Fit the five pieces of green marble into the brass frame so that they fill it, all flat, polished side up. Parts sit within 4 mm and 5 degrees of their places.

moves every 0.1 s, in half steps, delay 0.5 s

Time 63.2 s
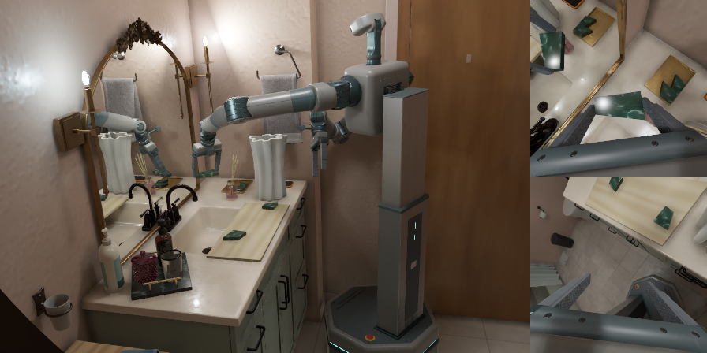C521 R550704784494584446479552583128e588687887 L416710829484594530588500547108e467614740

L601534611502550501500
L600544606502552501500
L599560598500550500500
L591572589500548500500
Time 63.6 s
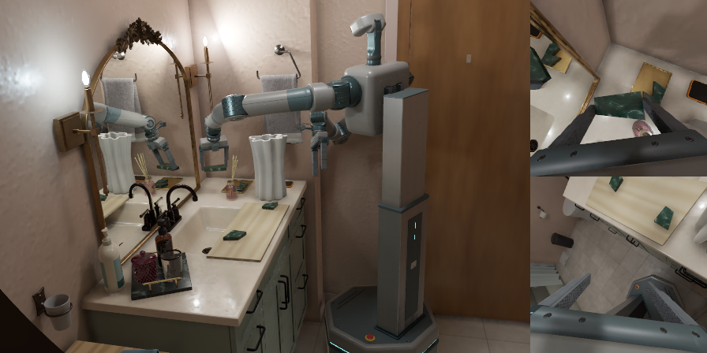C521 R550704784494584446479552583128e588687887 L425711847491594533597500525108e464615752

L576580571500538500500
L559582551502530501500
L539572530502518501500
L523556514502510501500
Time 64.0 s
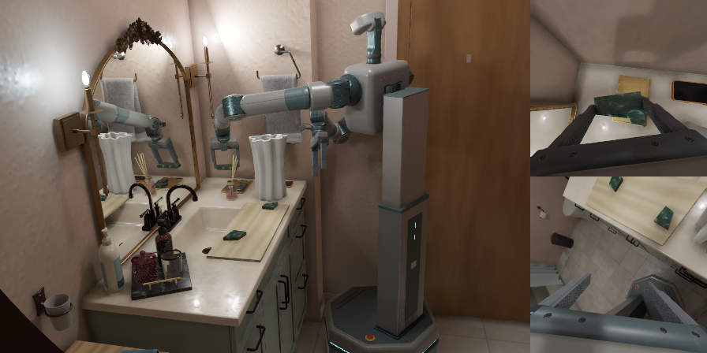C521 R550704784494584446479552583128e589686887 L440718865500594534600501498108e463618766

L513536506
L508520502500502500500
L506510502
hold
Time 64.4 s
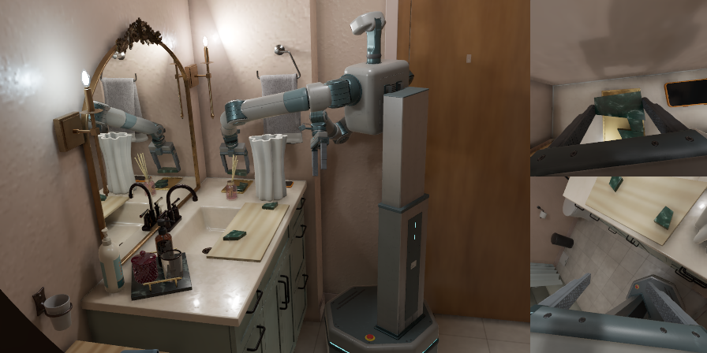C521 R550704784494584446479552583128e589686887 L452732877508594533597500476108e465629781

L503498499
hold
hold
hold
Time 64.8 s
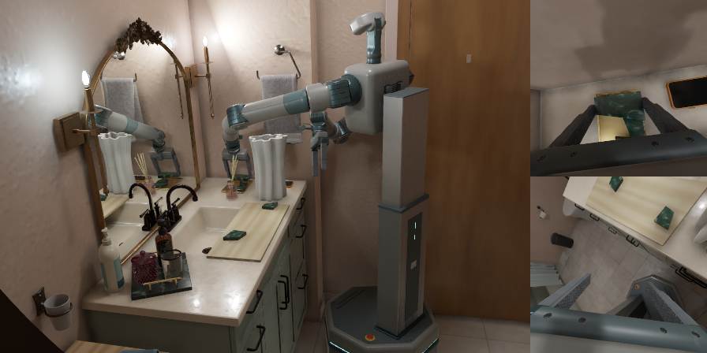C521 R550704784494584446479552583128e589686887 L453737877509594534597500474108e465632782

hold
hold
hold
hold
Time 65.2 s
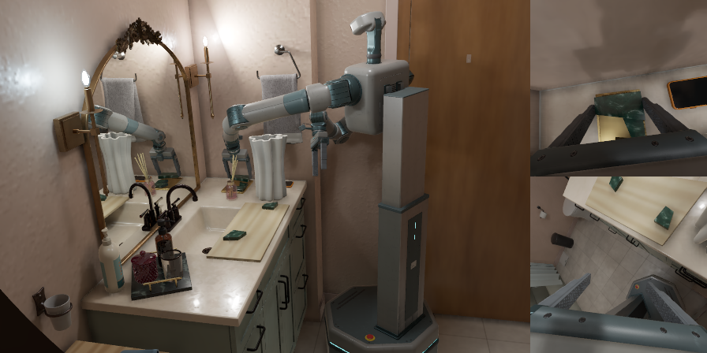C521 R550704784494584446479552583128e589686887 L453738878509594533596500474108e466633783

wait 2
L504494501
L504494506
L505494510
L505496510
L504500508
L503504503
L504508499
L503510499
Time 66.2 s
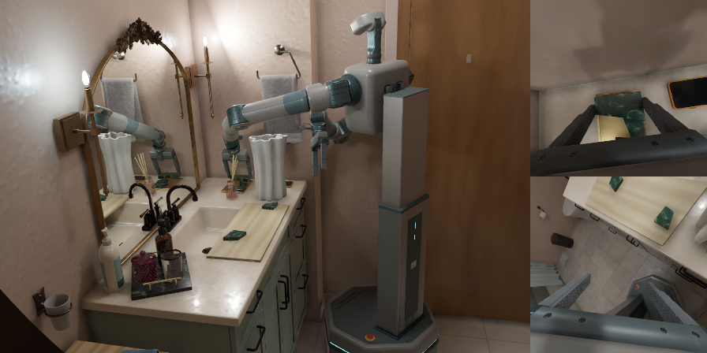C521 R550704784494584446479552583128e589686887 L453738878509594533596500474108e466633783

L503510497500502500500
L503510497500504500500
L503510497
L503508499
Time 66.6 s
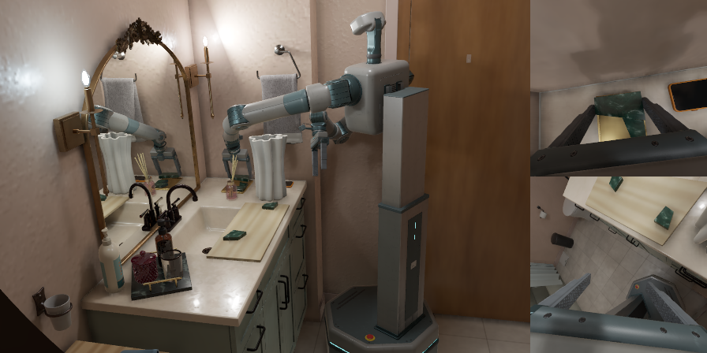C521 R550704784494584446479552583128e589686887 L453739879509594533596500474108e466633785

L504506501
L504504501
L504504501
L504504501500502500510
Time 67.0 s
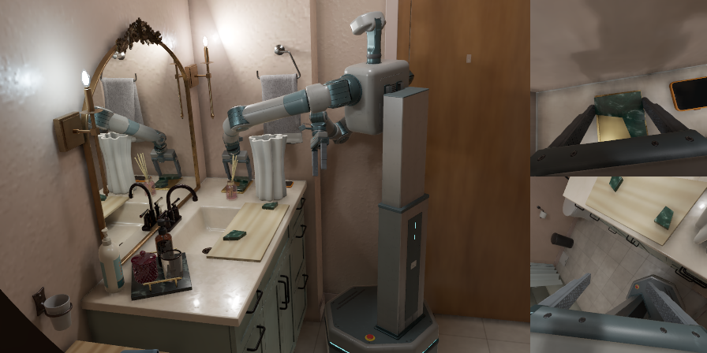C521 R550704784494584446479552583128e589686887 L453741879510594533596500472108e466635785

L504502499500502500506
L504498499
hold
L503498499
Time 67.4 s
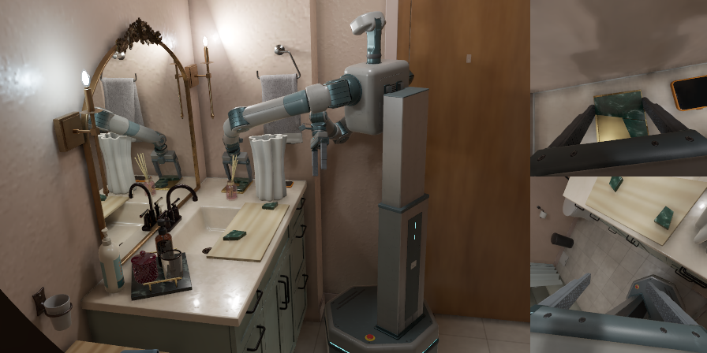C521 R550704784494584446479552583128e589686887 L453743879510594533596500472108e467636786

hold
hold
hold
L504492499
